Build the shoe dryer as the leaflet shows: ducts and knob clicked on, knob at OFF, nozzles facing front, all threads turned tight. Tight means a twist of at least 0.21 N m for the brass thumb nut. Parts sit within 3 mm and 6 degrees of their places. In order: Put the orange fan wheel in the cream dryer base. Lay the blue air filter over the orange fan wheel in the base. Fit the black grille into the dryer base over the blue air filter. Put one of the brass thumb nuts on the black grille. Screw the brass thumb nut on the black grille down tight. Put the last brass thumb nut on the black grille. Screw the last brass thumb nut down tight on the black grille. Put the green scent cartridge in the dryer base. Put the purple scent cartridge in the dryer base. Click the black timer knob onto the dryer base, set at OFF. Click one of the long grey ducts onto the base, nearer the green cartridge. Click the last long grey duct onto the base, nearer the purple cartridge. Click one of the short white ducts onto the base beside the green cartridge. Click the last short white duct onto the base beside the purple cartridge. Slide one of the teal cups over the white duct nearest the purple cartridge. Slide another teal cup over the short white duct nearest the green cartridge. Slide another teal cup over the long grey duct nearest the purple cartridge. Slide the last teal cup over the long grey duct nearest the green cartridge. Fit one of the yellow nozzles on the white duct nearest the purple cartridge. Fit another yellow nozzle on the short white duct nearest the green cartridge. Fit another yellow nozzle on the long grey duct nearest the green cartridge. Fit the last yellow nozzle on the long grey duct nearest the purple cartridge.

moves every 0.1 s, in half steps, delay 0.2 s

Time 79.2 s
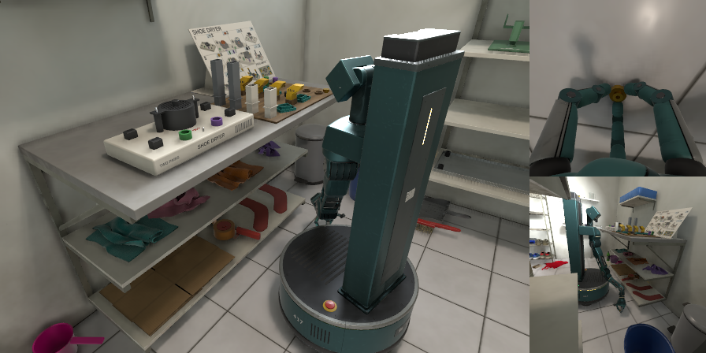C530 R580795607500600500421500439024t500480652i517510653m481511653e565708537

Rt500510496
Rm514492494
hold
R501502498
R501498498
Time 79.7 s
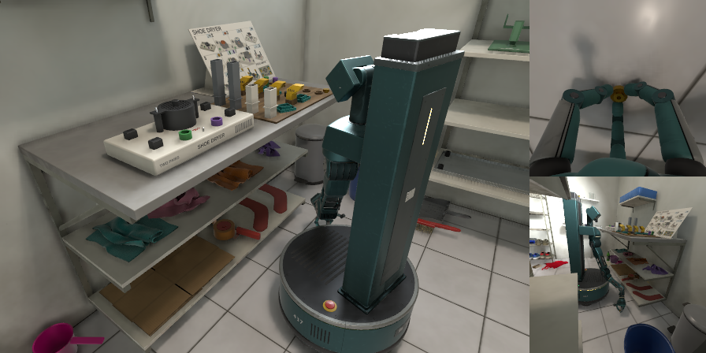C530 R580795607500600501421500439021t500483652i517510652m483510652e565708537

R502492497i488494494m515493493
R501486498t500509496i490495495m513494494
R500482500t500507496i492496496m511496495
R498482499t500507497m511496495
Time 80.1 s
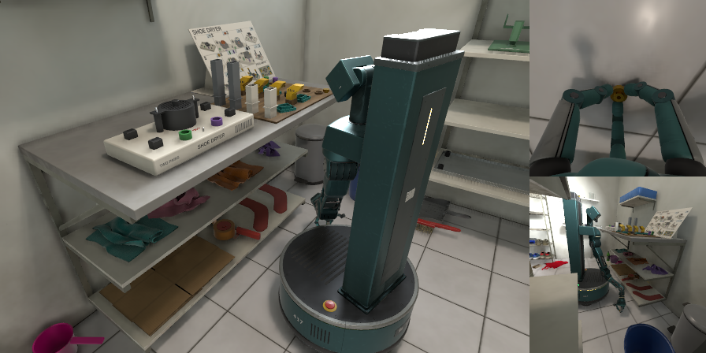C530 R581795606500600500421500439021t500483652i517510652m483510653e565708536

R500484500m511496495
Ri491496496m511496495
R500498500t500508497i491496497m511496496
Ri492496497m511497496
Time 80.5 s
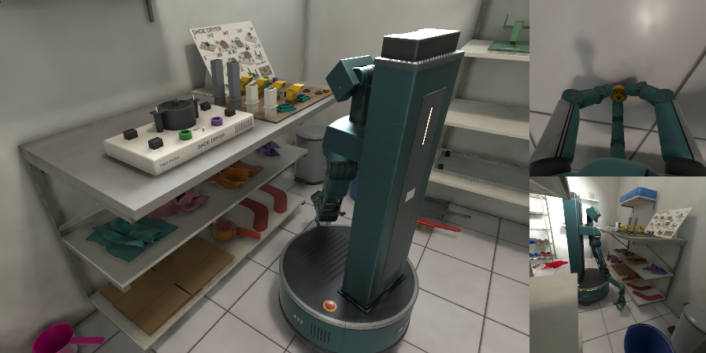C530 R581791606500600500421500439022t500482652i518510652m483510653e565709534

Ri491496496m511497495
R503500499i491496496m512497495
R522500494500506500500i491496496m512497495
R544500489500512500500i491496496m512497495
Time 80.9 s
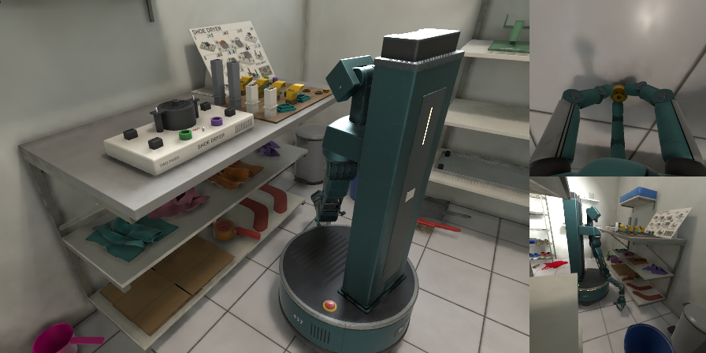C530 R581791606500600500421500439022t500483652i518510652m483510653e565709534

R560500484500516500500i491496496m512497495
R569500480500518500500i491496496m512497495
R573500478500520500500i491496496m512497495
R571500477500520500500i491496496m512497495
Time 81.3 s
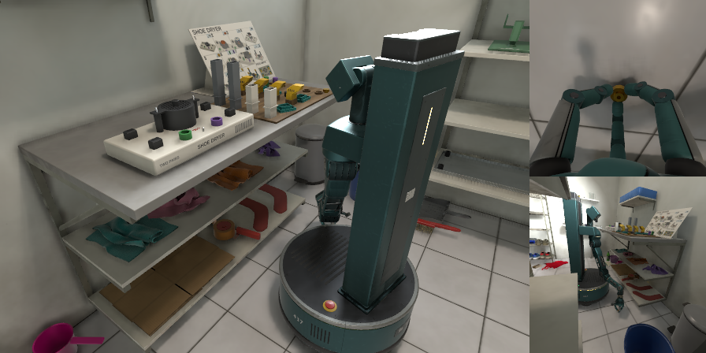C530 R589791604500600500417500445022t500483653i518510652m483510653e568710533

R570498476500520500500i491496496m512498495
R569498473500520500500i491496496m512498495
R568500470499518497500i491496496m512498496
R569500469499518497500i490496496m512498496
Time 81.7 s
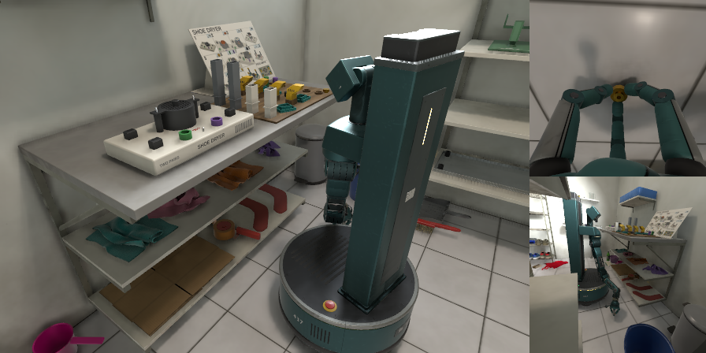C530 R604791599499600500409500458022t500483653i518510652m483510653e573710532

R569500466500520500500i490496496m512498496
R566500467500520500500i490496496m512498495
R558500469498518499500i490496496m512498495
R547500474498514499500i490496496m512498495
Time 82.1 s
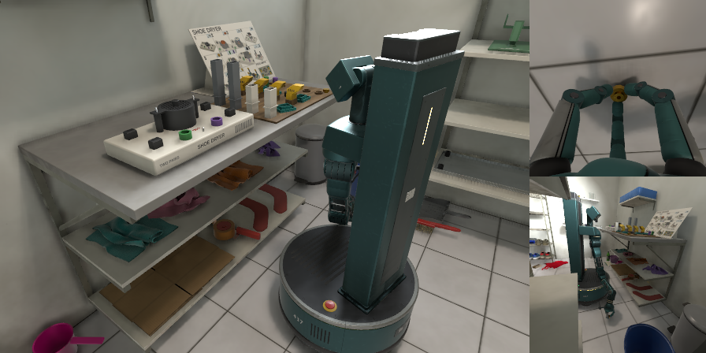C530 R619791593500600500404500471022t500483653i518510652m483510653e579710530

R528500484i490496496m512498495
R509498496501502498500i490496496m512498495
R500498500i490496496m512498495
Ri490496496m512498495
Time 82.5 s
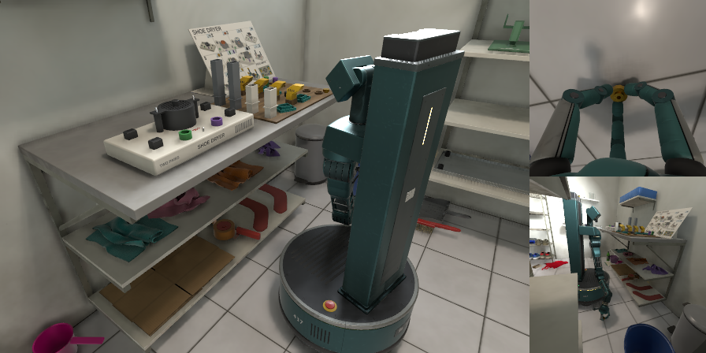C530 R629791587499600500402499481022t500483653i518510652m483510653e583709530

Ri490496496m512498495
R500496500i490496496m512498495
R500490500i490496496m512498495e500492500
R500484500i490496496m512498495e502482501
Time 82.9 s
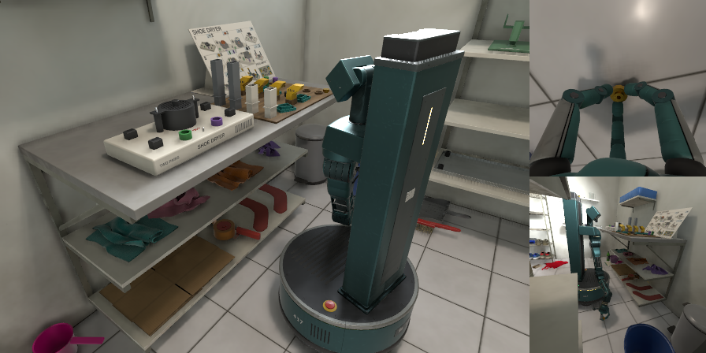C530 R629791587500600500402500481022t500483653i518510652m483510653e582709529

R500478500i490496496m512498495e502474501
R500472500i490496496m512498495e500470500
R500464500i490496496m512498495e500464500
R500458500i490496496m512498495e500460500
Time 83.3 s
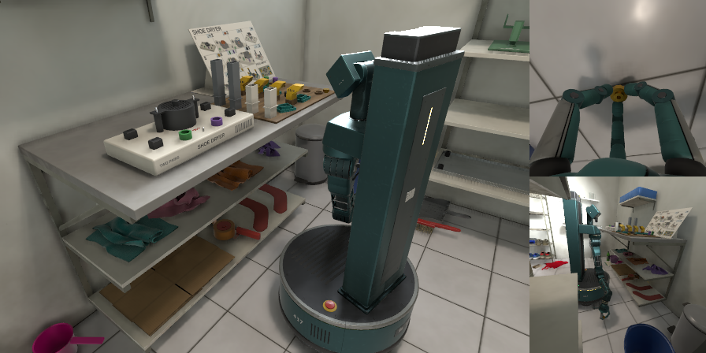C530 R629787587500600500402500481022t500483653i518510652m483510653e582706529

R498454499i490497496m512498495e499458497
R498448499i490497496m512498495e498458496
R500448500i490497496m512498495e499458497
R502452501i490497496m512498495e500458500
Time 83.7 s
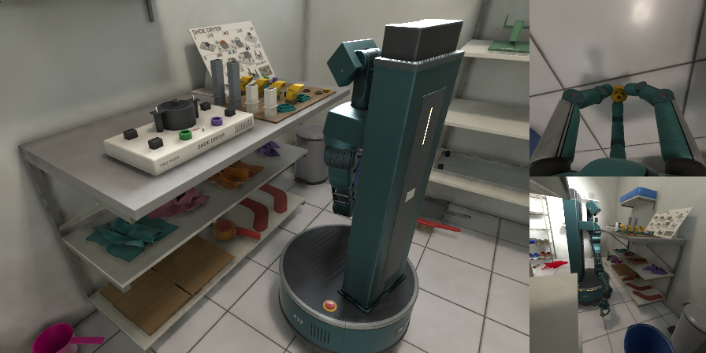C530 R629777587500600500402500481022t500483653i518510652m483510653e582698529

R500458500i490497496m512498496e502458501
R500458500i490497496m512498496e502458501
R500458500i490497496m512498495e500458500
R500458500i490497496m512498495e500458500
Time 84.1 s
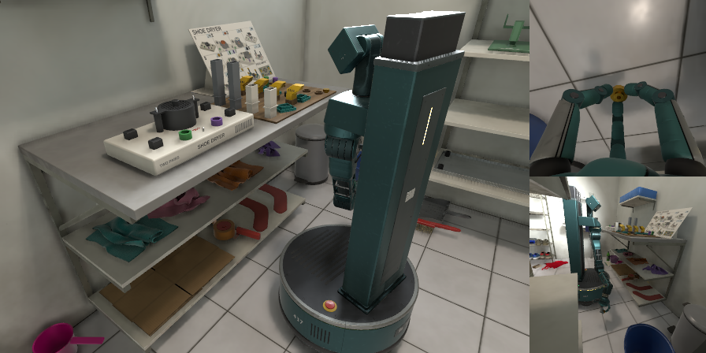C530 R629767587500600500402500481022t500483653i518510652m483510653e582689529

R500458500i490497496m512498495e500458500
R500458500i490497496m512498495e500458500
R500456500i490497496m512498495e500458500
R500458500i490497496m512498495e500458500
